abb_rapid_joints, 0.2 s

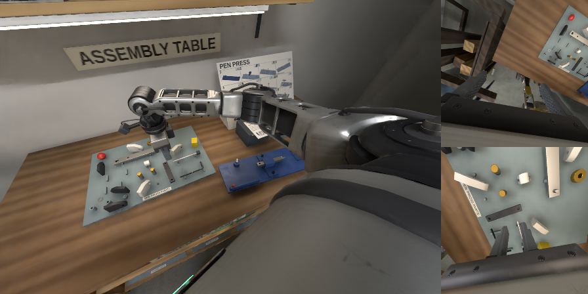R joints 69 25 -74 84 -110 94 -20, 487 -105 935, 0 -1 -100, 97 -24 0, 26. L joints -26 134 36 81 128 -97 17, 437 362 1250, 0 0 -100, 0 -100 0, 110. Torso joints 473. Base. Head -38 48. Camera 102 -49 1345, 53 -41 -74, -62 -79 0
T_ROB_R: MoveAbsJ [68.6,25.2,-74.4,84.4,-109.9,94.3,-20.2], vmax, fine, tool0;
T_ROB_R: g_MoveTo 25.7;
T_ROB_L: MoveAbsJ [-26.4,133.7,36.3,80.8,127.6,-97.0,16.9], vmax, fine, tool0;
T_ROB_L: g_MoveTo 110.0;
Set_torso [473.3];
Set_base [0.0,0.0,0.0];
Set_head [-38.1,48.0];

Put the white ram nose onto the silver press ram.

T_ROB_R: MoveAbsJ [71.0,15.6,-75.2,70.9,-110.4,92.6,-24.6], vmax, fine, tool0;
